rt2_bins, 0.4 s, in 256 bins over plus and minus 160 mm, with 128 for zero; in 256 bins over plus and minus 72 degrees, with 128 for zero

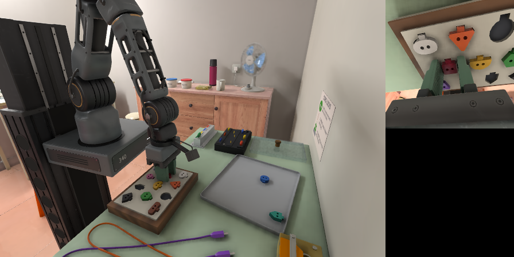R 354 -73 43, 0 0 -100, -12 -99 0, 27. Base. Camera 586 -482 377, -31 87 -39, 94 33 -2

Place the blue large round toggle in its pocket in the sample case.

0 142 134 142 128 128 117 182 128 128 128
